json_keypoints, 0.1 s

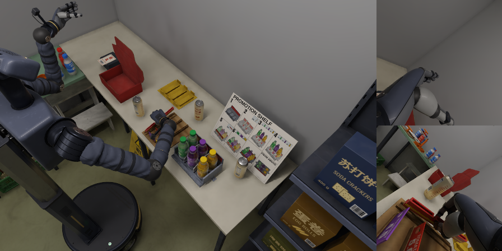R 557 -118 57, 30 33 -89, 11 92 37, 0, tips 13 34 124, 17 54 124, 7 44 64, -9 41 57, -21 40 52. L 547 331 606, 92 -40 5, -40 -92 -1, 96, tips 15 12 123, 21 -106 124, 4 -106 125, -13 -107 122, -28 -104 102. Base. Camera -70 -867 1272, 47 38 -80, 62 -78 -1
{"right": {"points": [520.2, -157.4, 164.2, 555.7, -127.3, 53.1, 557.8, -108.9, 60.6], "thumb": [12.5, 34.2, 123.7], "index": [16.6, 54.1, 124.5], "middle": [6.8, 43.6, 64.5], "ring": [-9.5, 40.7, 57.2], "little": [-21.2, 39.5, 52.1]}, "left": {"points": [437.0, 379.2, 599.9, 523.8, 278.2, 605.5, 570.1, 384.6, 606.2], "thumb": [15.0, 12.0, 123.1], "index": [21.1, -105.6, 124.2], "middle": [4.0, -106.2, 125.3], "ring": [-12.6, -106.9, 121.5], "little": [-28.2, -104.4, 102.2]}, "base": [0.0, 0.0, 0.000]}

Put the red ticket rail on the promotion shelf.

{"right": {"points": [496.4, -157.1, 196.6, 534.5, -130.6, 85.4, 538.5, -112.1, 93.1], "thumb": [21.3, 72.2, 103.7], "index": [23.7, 20.9, 104.0], "middle": [6.7, 44.0, 63.2], "ring": [-10.0, 41.3, 56.7], "little": [-20.7, 39.5, 52.0]}, "left": {"points": [436.5, 378.8, 600.3, 523.3, 277.8, 605.9, 569.5, 384.1, 606.6]}, "base": [0.0, -0.1, 0.000]}
